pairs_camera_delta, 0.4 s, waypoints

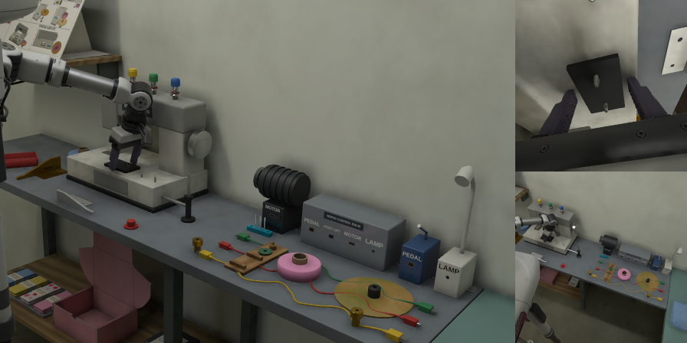R -389 -25 1899, -31 81 50, -62 23 -75, 69. Base. Camera 708, 5 -94 -33

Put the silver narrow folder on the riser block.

position x=-13 y=-25 z=-27 rotation rx=+0.3 ry=-8.4 rz=-3.5 grip=+4 | base forward=+0 left=+0 turn_left=+0.0
